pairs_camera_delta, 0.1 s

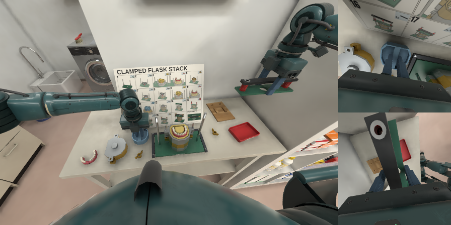R 371 -98 452, 1 70 72, 11 71 -69, 52. L -139 102 549, 0 70 71, 99 -8 8, 13. Base. Head -7 46. Camera 501, 0 -70 -72

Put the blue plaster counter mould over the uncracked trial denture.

R: position x=-1 y=-2 z=-3 rotation rx=+0.1 ry=+0.0 rz=+0.0 grip=-12 | L: position x=+0 y=-13 z=-14 rotation rx=+0.2 ry=+0.1 rz=+0.0 grip=-7 | base forward=+0 left=+0 turn_left=+0.0 | head pan=+0.1 tilt=+0.0
